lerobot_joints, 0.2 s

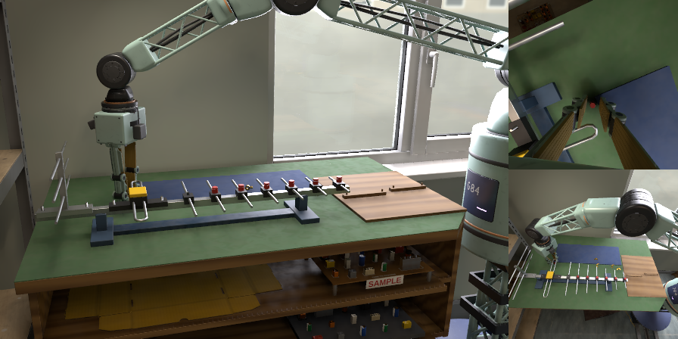R joints 11 70 49 0 61 19, 1069 -199 832, 0 0 -100, -50 -87 0, 32. Torso joints 157. Base. Camera 1041 1078 1293, -23 -93 -29, -97 24 0
{"j1.pos": 10.8, "j2.pos": 70.3, "j3.pos": 49.1, "j4.pos": -0.1, "j5.pos": 60.7, "j6.pos": 19.1, "grip.pos": 18, "t1.pos": 157.1, "forward.pos": 0.0, "left.pos": 0.0, "turn_left.pos": 0.0}

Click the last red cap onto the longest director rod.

{"j1.pos": 10.8, "j2.pos": 70.3, "j3.pos": 49.1, "j4.pos": -0.1, "j5.pos": 60.7, "j6.pos": 19.1, "grip.pos": 0, "t1.pos": 157.1, "forward.pos": 0.1, "left.pos": 0.1, "turn_left.pos": 0.0}
